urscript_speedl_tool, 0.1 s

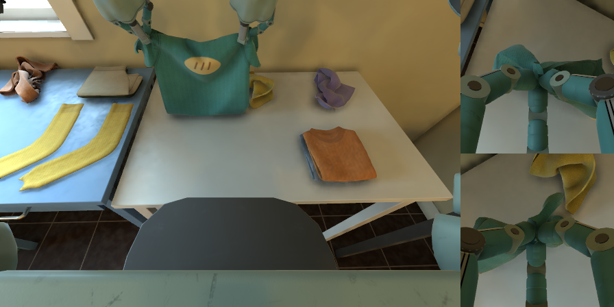R 46 203 516, 0 81 58, 58 47 -66, 2, tips 0 -10 143, 8 4 142, -7 3 142. L -216 202 514, 0 82 58, 57 -48 67, 1, tips 0 10 143, 7 -4 142, -7 -3 142. Base. Head 0 54. Camera 1284, 0 82 58, 100 0 0

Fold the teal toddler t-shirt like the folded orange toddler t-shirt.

speedl(in_tool([-0.063, 0.089, 0.015, -0.03, -0.02, 0.00]), a=5) # right
rq_move(206) # right
set_thumb([0.000, 0.000, 0.000]) # right
set_index([0.000, 0.000, 0.000]) # right
set_middle([0.000, 0.000, 0.000]) # right
speedl(in_tool([-0.061, -0.087, 0.015, 0.00, 0.00, 0.00]), a=5) # left
rq_move(203) # left
set_thumb([0.000, 0.000, 0.000]) # left
set_index([0.000, 0.000, 0.000]) # left
set_middle([0.000, 0.000, 0.000]) # left
set_base([0.000, 0.000, 0.00])
set_head([0.00, 0.00])
